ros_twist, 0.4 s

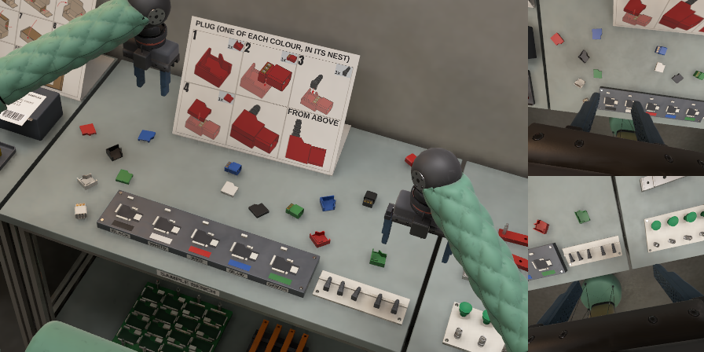R 685 -356 228, 0 0 -100, 0 -100 0, 110. L 840 281 295, 0 1 -100, -9 -100 -1, 49. Base. Camera -426 -402 1532, 65 21 -73, 36 -93 5

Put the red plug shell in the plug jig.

right_twist: {linear: {x: 0.001, y: 0.000, z: -0.001}, angular: {x: 0.00, y: 0.00, z: 0.00}}
right_gripper: {position: 0.110}
left_twist: {linear: {x: -0.016, y: -0.226, z: -0.115}, angular: {x: -0.01, y: -0.01, z: -0.35}}
left_gripper: {position: 0.049}
cmd_vel: {linear: {x: 0.000, y: 0.000}, angular: {z: 0.000}}
